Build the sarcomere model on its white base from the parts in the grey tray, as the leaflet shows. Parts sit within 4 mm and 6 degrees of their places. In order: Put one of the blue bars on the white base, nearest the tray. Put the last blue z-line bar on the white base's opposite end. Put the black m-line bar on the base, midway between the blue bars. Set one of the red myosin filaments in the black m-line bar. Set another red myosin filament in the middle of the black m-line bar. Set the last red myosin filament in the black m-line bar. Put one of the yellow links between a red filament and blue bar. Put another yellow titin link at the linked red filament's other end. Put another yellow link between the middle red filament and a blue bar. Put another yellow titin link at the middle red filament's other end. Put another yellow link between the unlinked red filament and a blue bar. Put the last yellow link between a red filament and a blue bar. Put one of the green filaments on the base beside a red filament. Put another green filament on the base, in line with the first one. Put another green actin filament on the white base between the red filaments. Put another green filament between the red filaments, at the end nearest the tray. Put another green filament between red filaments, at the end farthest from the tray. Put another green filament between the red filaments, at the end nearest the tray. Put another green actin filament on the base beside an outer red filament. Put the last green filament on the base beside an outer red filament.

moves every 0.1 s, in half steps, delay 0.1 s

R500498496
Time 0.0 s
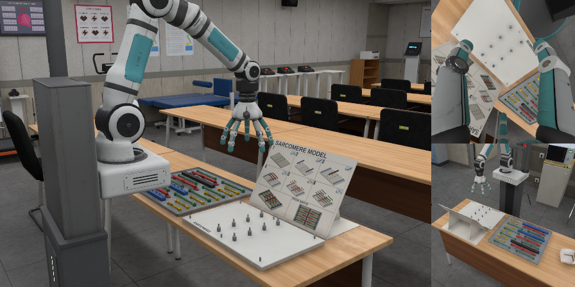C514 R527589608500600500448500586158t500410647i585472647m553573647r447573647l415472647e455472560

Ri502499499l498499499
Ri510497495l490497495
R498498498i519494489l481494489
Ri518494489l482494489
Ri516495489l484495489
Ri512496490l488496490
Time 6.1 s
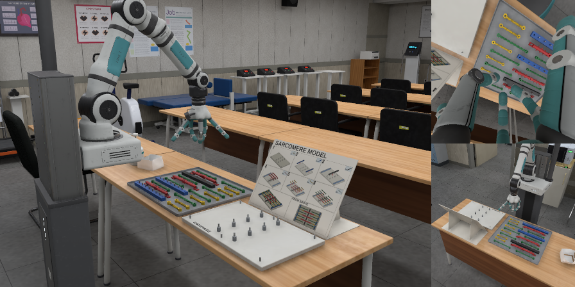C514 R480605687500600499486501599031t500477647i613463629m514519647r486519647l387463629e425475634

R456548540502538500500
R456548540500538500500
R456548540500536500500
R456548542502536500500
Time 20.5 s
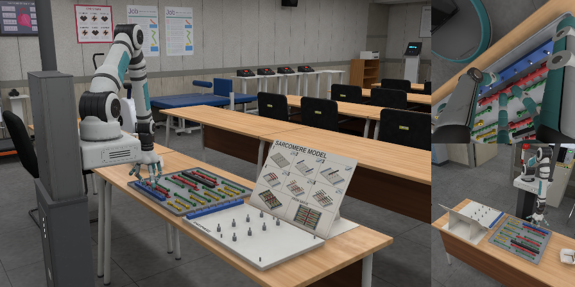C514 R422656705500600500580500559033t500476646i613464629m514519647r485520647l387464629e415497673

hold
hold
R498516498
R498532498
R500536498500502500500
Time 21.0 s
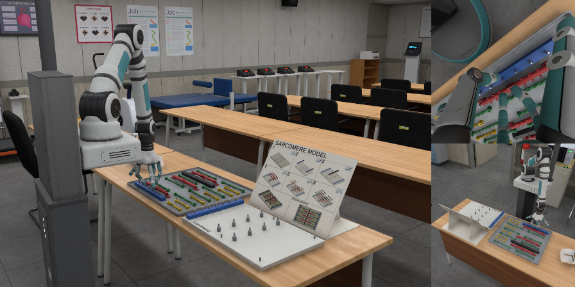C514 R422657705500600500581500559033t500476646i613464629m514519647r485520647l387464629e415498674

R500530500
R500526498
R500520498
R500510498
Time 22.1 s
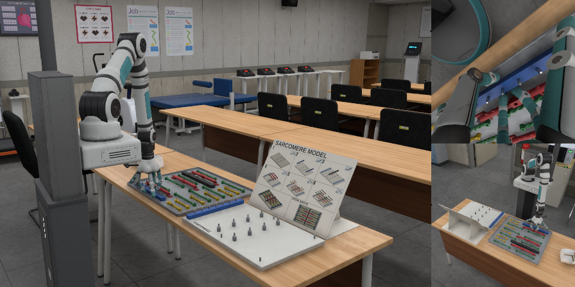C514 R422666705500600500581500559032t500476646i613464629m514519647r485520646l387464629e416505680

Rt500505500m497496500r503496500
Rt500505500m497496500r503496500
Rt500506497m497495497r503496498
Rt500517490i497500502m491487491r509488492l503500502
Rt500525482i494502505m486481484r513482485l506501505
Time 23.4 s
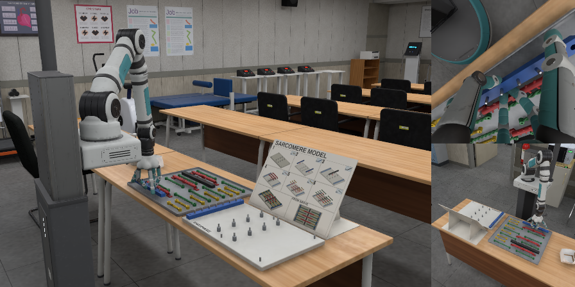C514 R422660704500600500581500559018t500483646i599468640m509515646r491515645l401468640e415500676

R554450439500480500500
R569470423498476500500i497501501r510481487l505502503
R573486419498474500500l505502503
R574496417500474500500
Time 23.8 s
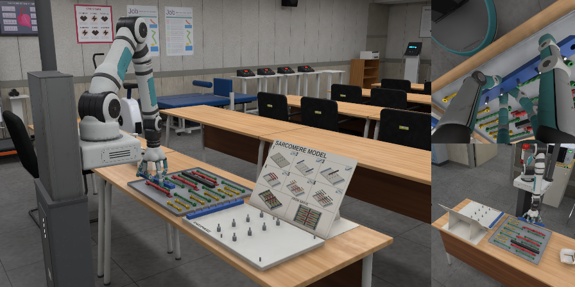C514 R433650693500600500573500568018t500483646i594470644m509514646r491515645l406470643e421490664

R574500415500474500500i497501501m490478485l503501501
R576500414500474498500
R576500416500474498500
R574498417498474498500
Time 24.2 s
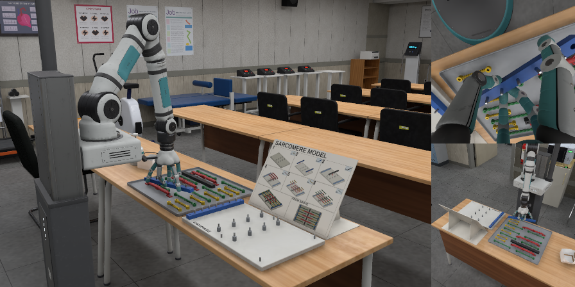C514 R449649676500600501559500581018t500483646i591471644m509514646r491515645l411471645e434488655

R574498415498476500500
R576500414500476500500
R576500416500474498500i499500501r509480487
R576500416500474498500
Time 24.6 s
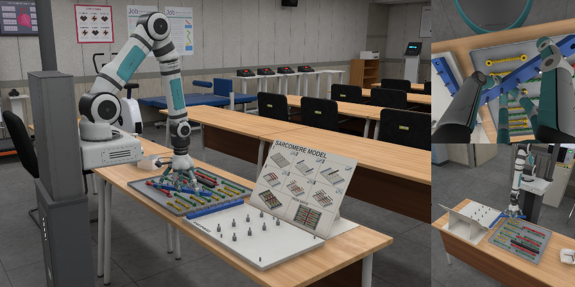C514 R465649659499600501543500590018t500483646i590471644m509514646r491515645l411471645e445488643

R576500414498474498500
R576498414498474498500
R576498416500474498500
R576500416500474498500
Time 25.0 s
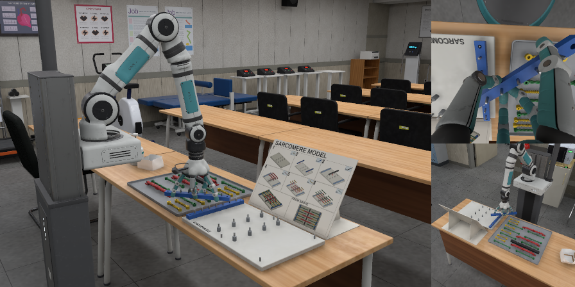C514 R482649641500600500524500597018t500483646i590471645m509514646r491514645l411471645e454489630

R576500416498474500500m491477485r508480487
R576498416498474500500
R576498416500476498500
R576500416500476498500
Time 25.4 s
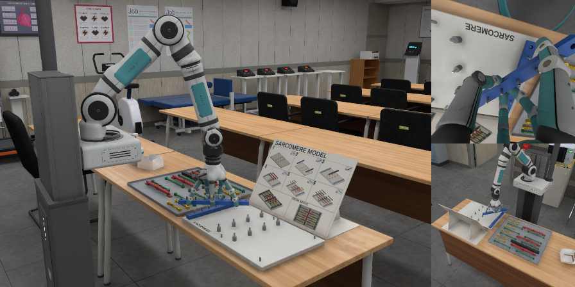C514 R498649624499600500505500600018t500483646i590471645m509514646r491514645l411471645e460493618

R574500417498474498500
R575498419498474498500
R575498419500476500500
R574498417500476500500
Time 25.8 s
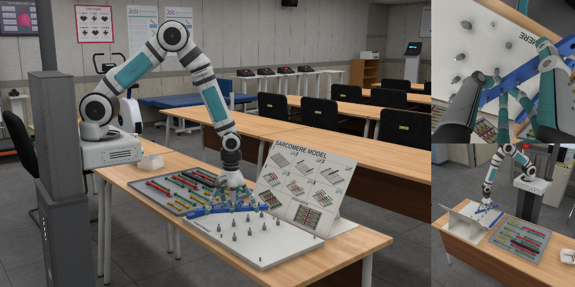C514 R515650607500600500487500599018t500483646i590471645m509514646r491514645l411471645e466498608

R572498417498474498500
R573498419498474498500
R573498419500474498500
R575498419500476498500
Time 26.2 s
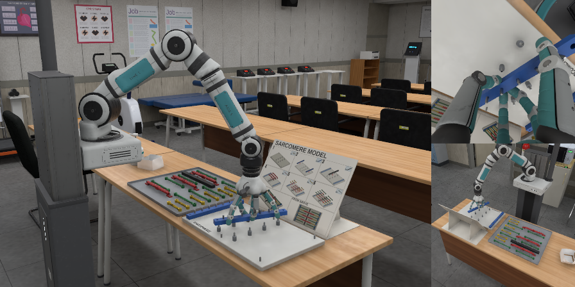C514 R531650589499600500468500595018t500483646i589471645m509514646r491514645l411471645e471505598

R575498419500476498500m492477485r507480488
R573500419498476500500
R569504423498476498500
R558516434500478498500
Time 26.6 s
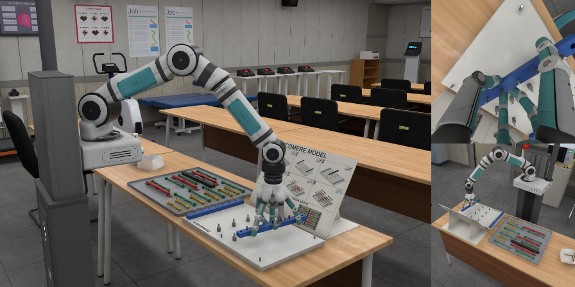C514 R548650572499600500451499587018t500483646i589471645m510514646r490514645l411471645e476517590

R543528450500484498500
R524534474500492498500
R507532491
R498518500
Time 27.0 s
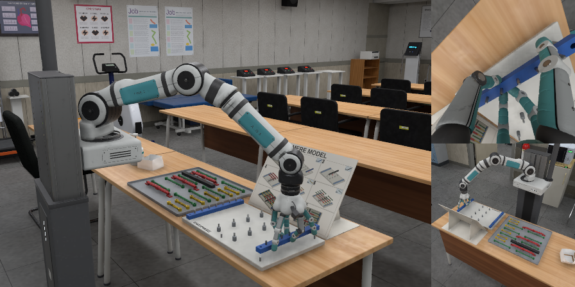C514 R558656561499600501441499581018t500483646i589471645m510514646r491514645l411471645e481531584

hold
hold
hold
Rr506480488
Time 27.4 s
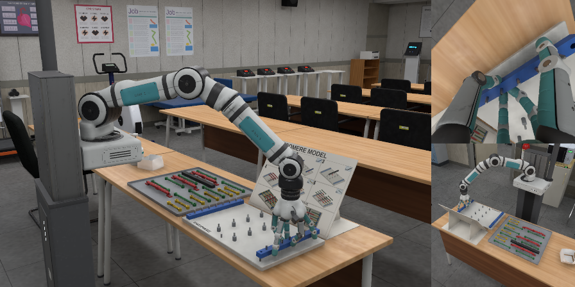C514 R558659561500600500441500581018t500483646i589471645m509514646r490514645l411471645e481533584

hold
hold
R498496502
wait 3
Ri512496492m493477486r506480489l486495491
Ri514496491l484495490
Ri514495491l484495490
Ri514496489l487496490
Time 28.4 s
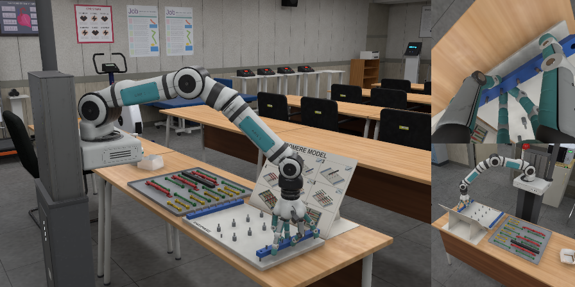C514 R558659561500600500441500581018t500483646i597468641m510514646r490514645l402468640e481533584

Ri510497491
Rl495498495
hold
hold
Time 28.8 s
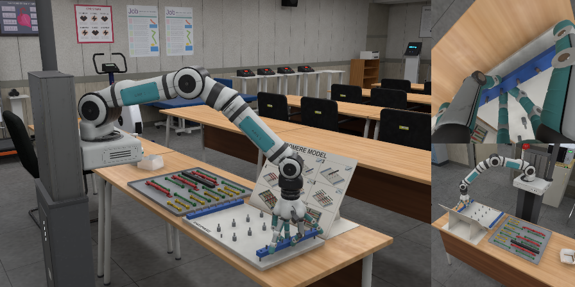C514 R558659561500600500441500581018t500483646i610465631m510514646r490514645l389464630e481533584

hold
R494498501498500498500
R492500499
R494506501498500498500
R496512500
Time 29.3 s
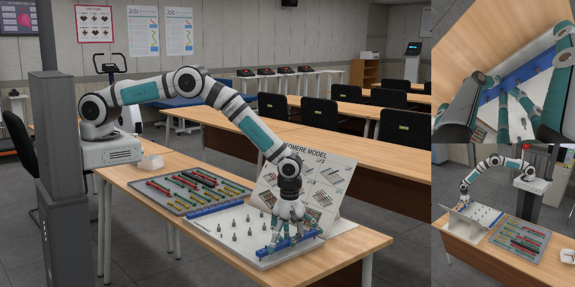C514 R557659561501600500441501581018t500483646i609465631m510514646r490514645l389464629e481532584

R498518500
R498516500
R498510500
hold
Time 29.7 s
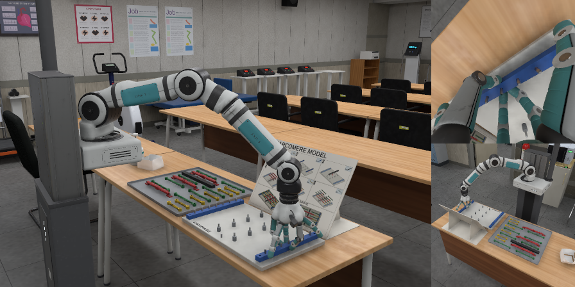C514 R557663561501600499441501581018t500482646i609465631m510514646r490514645l389464629e482534584

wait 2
Rt500514492i501499499m495488494r504490495
Rt500501500i500499500m500499500r500499500
Rt500499500i500501500m500501500r500501500
Ri500501500m501501500r499501500
Rt500500499
Rt500500499m501500499r499501499
Rt500498499m503502499r497502499
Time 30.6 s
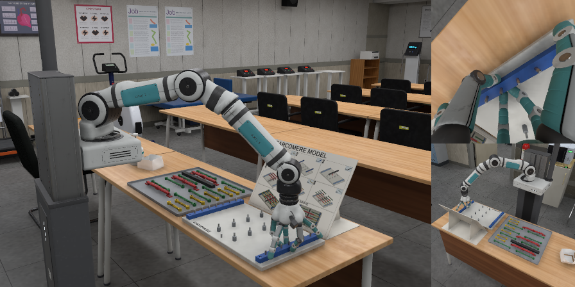C514 R557663561501600499441501581023t500479646i609465631m510516646r490516646l389464629e482535584

Rt500498499m503503500r497503500
Rt500498499m502502500r498502500
Rt500499501i502499499m501502501r499501501
Rt500499501i503498499m501501501r499501501l499500500
Ri503498499
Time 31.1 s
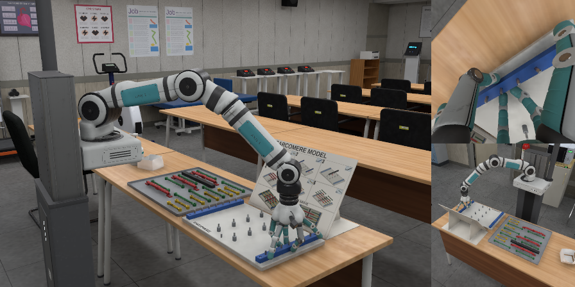C514 R557663561501600499441501581029t500477646i610465631m513518646r487518645l389464629e482535584

hold
Rm501501500
Ri501500499
R498490500i502500498
R498472500
